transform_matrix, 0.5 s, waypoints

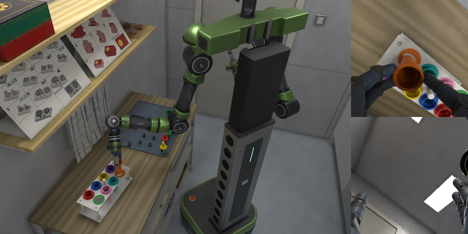R 303 -221 1352, 19 -1 98, -98 1 19, 126, tips 0 -75 146, 12 74 147, -12 74 147. L 143 653 963, 0 0 -100, -93 36 0, 39, tips 0 29 146, 12 -28 147, -12 -28 147. Base. Camera -906 925 2122, 67 -40 -63, -51 -86 1
right matrix: 0.009 -0.981 0.195 0.303 1.000 0.008 -0.006 -0.221 0.005 0.195 0.981 1.352; gripper: 0.126; thumb: 0.000 -0.075 0.146; index: 0.012 0.074 0.147; middle: -0.012 0.074 0.147
left matrix: -0.364 -0.932 -0.001 0.143 -0.932 0.364 0.001 0.653 0.000 0.001 -1.000 0.963; gripper: 0.039; thumb: 0.000 0.029 0.146; index: 0.012 -0.028 0.147; middle: -0.012 -0.028 0.147
base: 0.000 0.000 0.000

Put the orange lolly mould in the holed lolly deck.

right matrix: 0.009 -0.981 0.194 0.303 1.000 0.007 -0.007 -0.221 0.006 0.194 0.981 1.352
left matrix: -0.357 -0.934 0.000 0.143 -0.934 0.357 0.002 0.653 -0.002 0.001 -1.000 0.899; gripper: 0.025; thumb: 0.000 0.024 0.145; index: 0.012 -0.024 0.146; middle: -0.012 -0.024 0.146
